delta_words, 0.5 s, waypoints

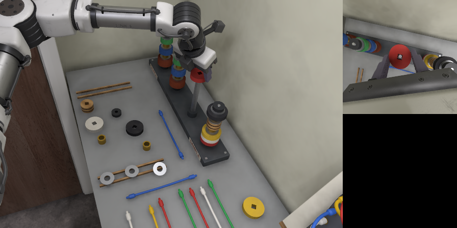R 126 544 664, 29 90 31, 73 -1 -68, 52. Base. Camera 1555, 6 74 67, 100 -8 0

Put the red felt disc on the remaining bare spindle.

R down 25 cw 1 close 2 B500500500
